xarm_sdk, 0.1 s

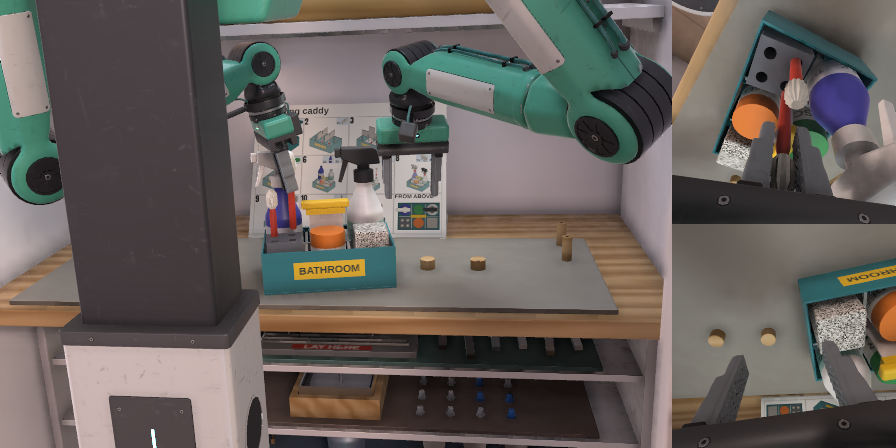R 398 -230 981, 26 5 -96, -17 99 0, 64. L 415 -21 989, 10 -19 -98, 89 45 0, 17. Base. Camera -858 -316 1287, 95 16 -28, 15 -99 -5
right.set_servo_cartesian([398.5, -230.3, 981.5, 179.9, 15.3, -170.2])
right.set_gripper_position(497)
left.set_servo_cartesian([415.1, -21.1, 989.3, -180.0, 12.6, 116.8])
left.set_gripper_position(130)
base.move(0.0, 0.0, 0.0)

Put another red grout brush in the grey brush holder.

right.set_servo_cartesian([398.6, -230.5, 981.7, 179.9, 15.3, -170.2])
left.set_servo_cartesian([405.1, -21.4, 1003.3, -179.9, 12.5, 131.3])
left.set_gripper_position(102)
base.move(0.1, 0.0, 0.0)
